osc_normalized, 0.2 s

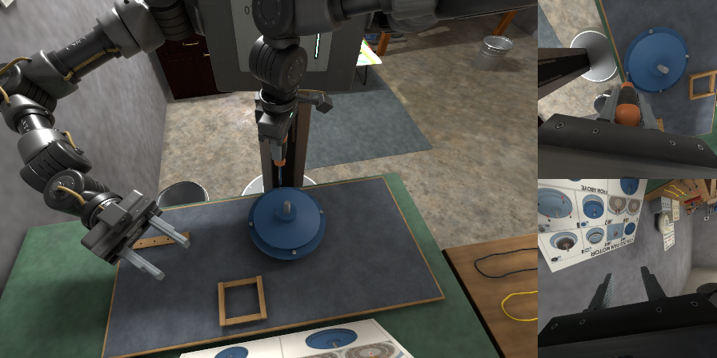R 601 -166 275, 47 88 -6, -88 47 0, 46. L 330 -4 220, 0 1 -100, 95 -30 0, 29. Base. Camera 736 9 672, -58 -6 -81, -5 100 -4

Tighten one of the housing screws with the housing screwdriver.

[0.000, 0.000, 0.000, 0.000, 0.000, 0.000, 0.16, 0.000, -0.002, -0.008, -0.001, -0.001, 0.009, 1.00, 0.000, 0.000, 0.000]
